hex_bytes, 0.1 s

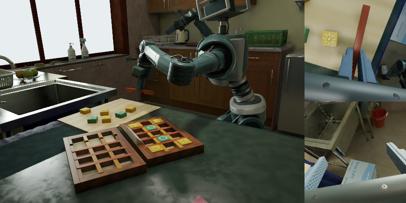R 102 40 1704, -85 51 10, 18 11 98, 110. L -74 287 1129, -25 96 16, 54 -1 84, 11. Base. Camera 391, -1 30 95, 100 4 0

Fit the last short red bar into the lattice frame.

8008008008008008000007D16DA7ED8307F174EFFF800800800
